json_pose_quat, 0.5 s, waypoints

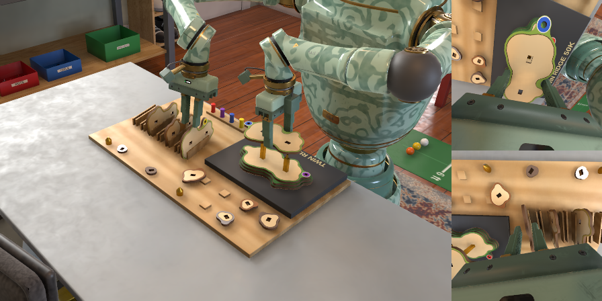R 538 -129 113, 12 4 -99, 35 -94 0, 22. L 428 66 129, -6 4 -100, -98 -17 5, 65. Base. Camera 1154 757 755, -53 -64 -56, -78 62 3
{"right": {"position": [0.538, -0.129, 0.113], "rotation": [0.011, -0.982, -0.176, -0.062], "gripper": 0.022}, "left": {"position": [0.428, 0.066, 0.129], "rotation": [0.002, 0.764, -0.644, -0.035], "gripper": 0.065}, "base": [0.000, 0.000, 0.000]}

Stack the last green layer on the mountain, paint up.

{"right": {"position": [0.538, -0.129, 0.110], "rotation": [0.012, -0.982, -0.176, -0.062]}, "left": {"position": [0.428, 0.066, 0.118], "rotation": [0.000, 0.761, -0.648, -0.035], "gripper": 0.056}}
